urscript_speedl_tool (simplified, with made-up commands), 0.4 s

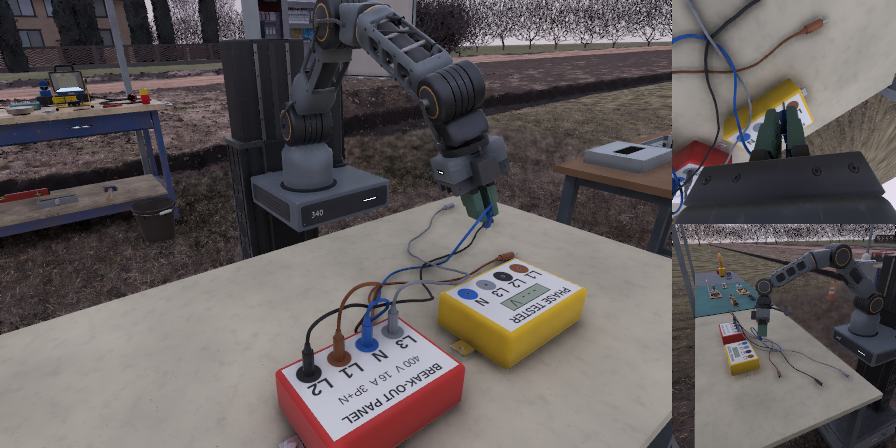R 223 240 586, 34 94 -1, 90 -32 30, 11. Base. Camera 1231, -1 40 91, 100 3 0

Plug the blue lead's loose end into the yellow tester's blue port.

speedl(in_tool([-0.115, -0.124, -0.018, 0.14, -0.37, -0.63]), a=5)
rq_move(255)
set_base([0.000, 0.000, 0.000])
